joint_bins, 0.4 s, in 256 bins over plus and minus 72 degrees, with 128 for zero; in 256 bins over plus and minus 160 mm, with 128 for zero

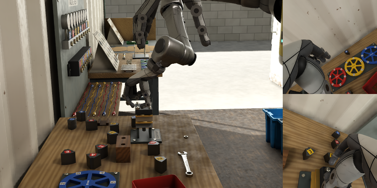R joints 87 54 -119 128 34 -76 138, 570 -195 973, 0 0 -100, 90 -44 0, 9, tips 17 33 122, 18 69 124, 7 47 79, -11 43 71. L joints 85 102 -67 122 -92 67 -136, 499 343 1265, 0 0 -100, -100 0 0, 104, tips 9 10 133, 25 -112 135, 6 -113 135, -11 -113 131. Torso joints 833. Base. Camera 570 1071 1349, -1 -97 -25, -100 2 -2

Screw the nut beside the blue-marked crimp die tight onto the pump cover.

130 134 126 131 123 134 119 26 128 128 128 128 129 128 128 128 128 128 128 128 128 128 128 128 128 128 128 255 128 128 128 128 128 128 128 128 128 128 128 128 128 128 128 128
